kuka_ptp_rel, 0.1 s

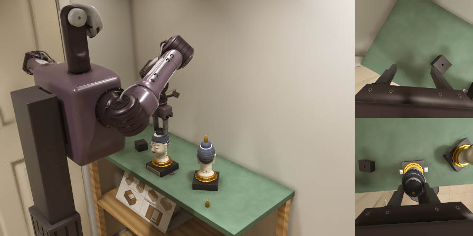R joints 116 -13 -123 82 -54 30 6, 447 106 194, -1 0 -100, 1 -100 0, 49. L joints 100 85 -121 116 -57 -24 -39, 429 411 113, 31 14 -94, 43 -90 0, 85. Torso joints 785. Base. Camera -513 -1117 948, 60 69 -41, 75 -66 -3

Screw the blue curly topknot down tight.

R: PTP_REL {A1 -0.27, A2 0.26, A3 0.48, A4 0.28, A5 -0.50, A6 -0.90, A7 -12.93}
L: PTP_REL {A1 -0.06, A2 -0.05, A3 -0.05, A4 -0.04, A5 0.11, A6 -0.03, A7 -0.01}
